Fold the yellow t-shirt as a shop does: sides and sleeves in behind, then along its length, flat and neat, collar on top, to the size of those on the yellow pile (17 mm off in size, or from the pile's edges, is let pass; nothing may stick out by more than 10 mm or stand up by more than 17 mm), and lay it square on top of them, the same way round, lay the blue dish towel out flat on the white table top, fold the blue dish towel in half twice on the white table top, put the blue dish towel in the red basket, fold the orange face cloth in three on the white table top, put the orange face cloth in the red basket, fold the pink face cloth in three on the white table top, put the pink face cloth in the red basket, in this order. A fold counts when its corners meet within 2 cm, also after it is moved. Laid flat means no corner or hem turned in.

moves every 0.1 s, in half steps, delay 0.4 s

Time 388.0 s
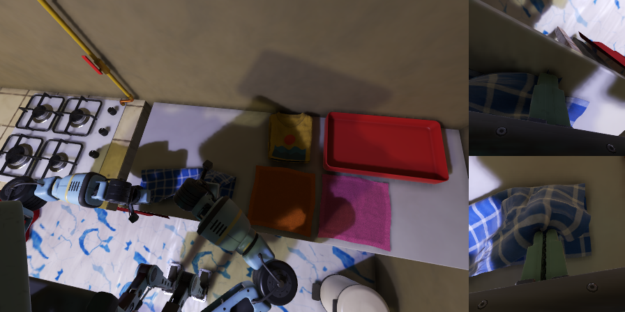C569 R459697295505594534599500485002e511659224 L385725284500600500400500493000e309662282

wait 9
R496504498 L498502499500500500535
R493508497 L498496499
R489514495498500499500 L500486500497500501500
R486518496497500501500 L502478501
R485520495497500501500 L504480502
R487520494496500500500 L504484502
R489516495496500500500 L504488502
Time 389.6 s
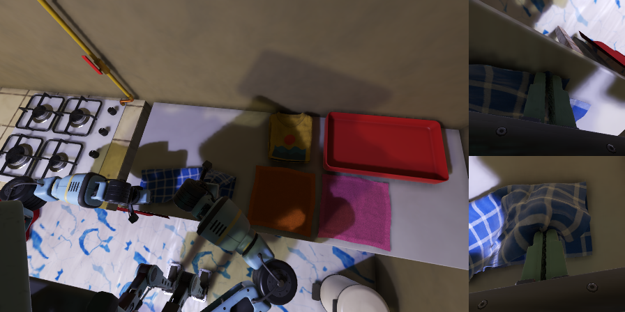C569 R459698295505594534599500485002e510660224 L385725284500600501400500493014e308662282

R492512499 L502492501
R496506498
hold
L500500500
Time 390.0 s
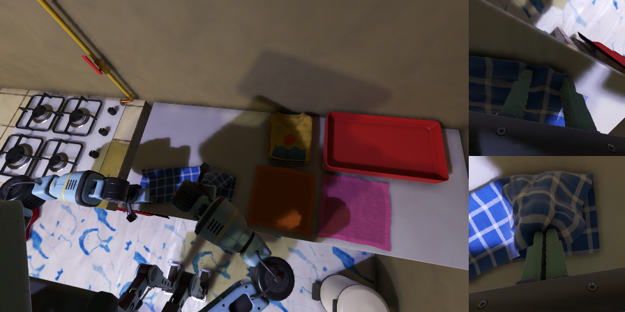C569 R456701294505595532599500485002e509662225 L386721284500600499400500493035e309660283

hold
hold
L501506498
L503514497
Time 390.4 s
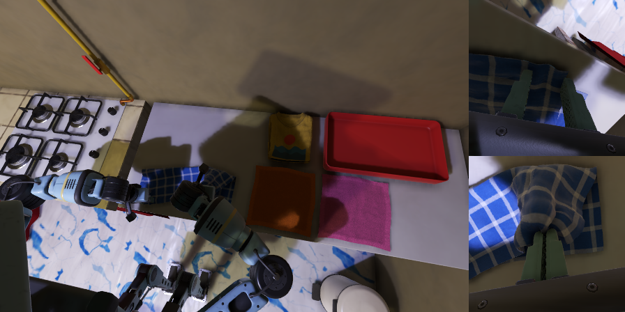C569 R455703293505595530599500485002e508663226 L386719285500600499400500493035e309660283

L503520497
L503524497
L501522498
L501514498
L500506500
hold
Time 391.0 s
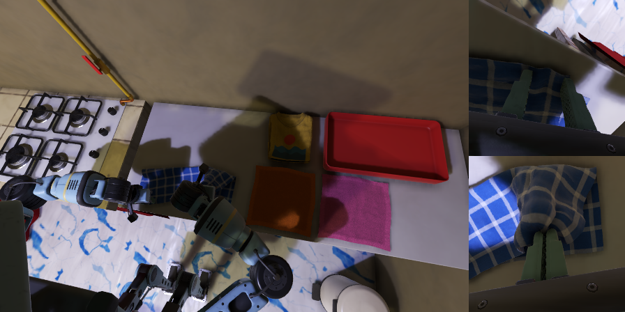C569 R455703293505595530599500485002e508663226 L386721284500600499400500493035e310661282

hold
L500504500
L500506500
hold
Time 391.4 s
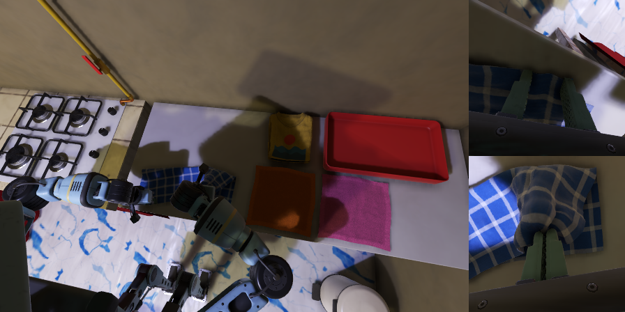C569 R455703293505595530599500485002e508663226 L387725284500600500400500493035e310663282

hold
R499500502
L498508499
hold
L500506500
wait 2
L498506499500500500497
hold
L498508499499500502497
hold
L498506499499500502497
